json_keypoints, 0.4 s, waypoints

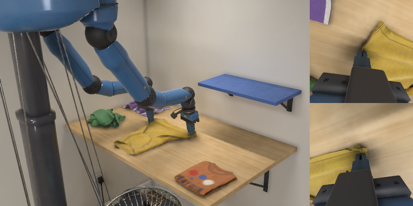R 627 -144 26, 14 0 -99, -13 -99 -2, 4. L 594 140 29, 10 -1 -99, 14 -99 2, 2. Base. Camera -616 -1298 815, 61 71 -34, 75 -66 -4
{"right": {"points": [610.2, -144.5, 144.6, 628.3, -132.5, 26.0, 625.1, -156.1, 25.5]}, "left": {"points": [581.0, 141.3, 148.3, 595.1, 129.4, 29.2, 592.0, 151.3, 28.7]}, "base": [0.0, 0.0, 0.000]}

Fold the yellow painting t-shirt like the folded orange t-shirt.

{"right": {"points": [610.0, -144.8, 144.4, 627.9, -134.6, 25.8, 625.2, -155.0, 25.4]}, "left": {"points": [581.0, 137.1, 155.0, 594.7, 126.7, 35.8, 591.9, 146.5, 35.4]}}
